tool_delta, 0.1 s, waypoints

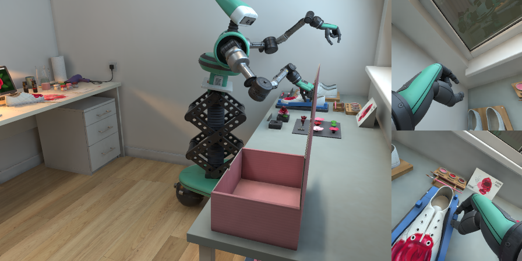R 647 462 1797, 17 97 16, 91 -9 -42, 3, tips 15 34 124, 16 59 125, 7 45 63, -10 43 56, -22 42 50. L 859 154 2027, 35 94 -3, -93 35 11, 13, tips 15 -27 124, 15 -67 125, 6 -43 74, -10 -40 66, -21 -39 60. Base. Camera 519, -1 34 94, 100 2 0

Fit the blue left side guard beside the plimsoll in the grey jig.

R503501506504499502497t504526489i505473487m500500500r500500500l500500500 L500500500499501500501t500500500i500500500m500500499r500500500l499500500 B500500500
